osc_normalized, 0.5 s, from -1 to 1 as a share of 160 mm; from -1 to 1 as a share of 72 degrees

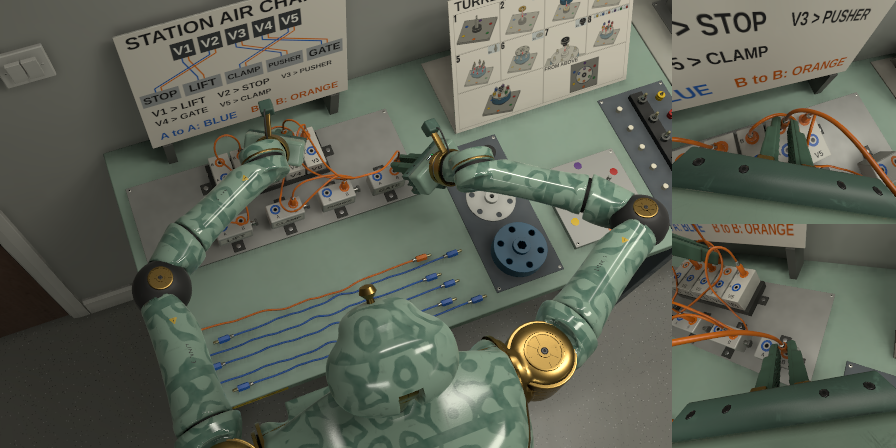R 564 -247 87, 60 35 -72, 50 -87 -1, 12. L 695 -45 101, 59 -35 -72, -51 -86 1, 12. Base. Camera -51 175 1461, 36 -17 -92, -36 -93 3

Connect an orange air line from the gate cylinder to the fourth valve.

[0.000, 0.000, 0.000, 0.000, 0.000, 0.000, 0.99, 0.008, 0.000, -0.009, 0.000, 0.000, 0.000, 1.00, 0.000, 0.000, 0.000]
